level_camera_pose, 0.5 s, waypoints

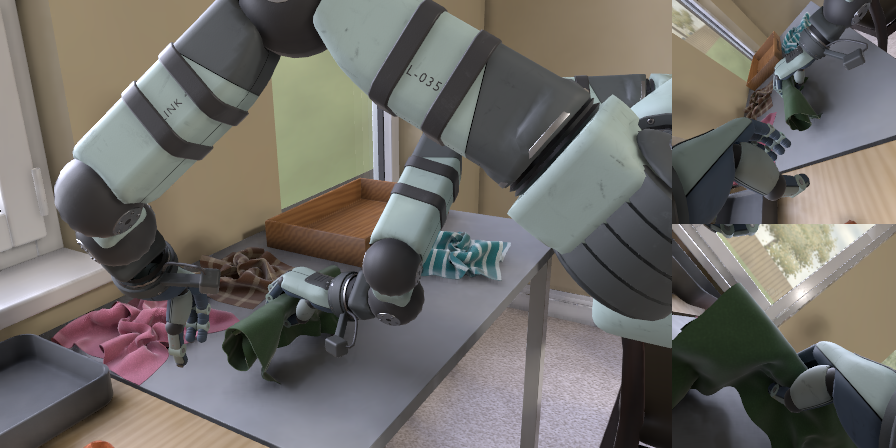R -101 421 814, -53 76 37, -63 -65 42, 3, tips 13 33 103, 17 48 105, 3 49 104, -11 47 103. L -184 361 639, 0 100 -1, -14 -1 -99, 39, tips 13 -14 104, 18 -65 105, 3 -66 105, -11 -66 102. Base. Camera 1223, -1 33 94, 100 4 0
R475605454447576537437435542003t500500500i500500500m500500500r500500500 L454590410500600499486499401039t500500500i500500500m500500500r500500500 B500500500

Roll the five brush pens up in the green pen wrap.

R475606454447576537437435543000t501506498i501497499r500499500 Li500501500m500501500r500501500
